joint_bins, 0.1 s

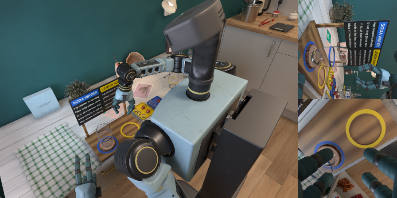R joints 75 22 -76 107 -108 92 36, 429 10 195, 13 15 -98, -69 -69 -20, 36, tips 18 -25 131, 19 28 131, -19 27 131, -19 -27 131. L joints -42 -10 46 128 109 -72 89, 312 309 166, 86 -51 -7, 3 -8 100, 112, tips 19 66 131, 19 -66 131, -19 -66 131, -19 66 131. Torso joints 709. Base. Camera -126 384 823, 53 -54 -65, -73 -68 -4

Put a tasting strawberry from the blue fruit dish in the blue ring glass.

123 150 131 140 132 118 92 76 128 127 128 128 128 128 128 129 127 128 127 127 128 128 128 128 128 128 128 255 128 128 128 128 128 128 128 128 128 128 128 128 128 128 128 128
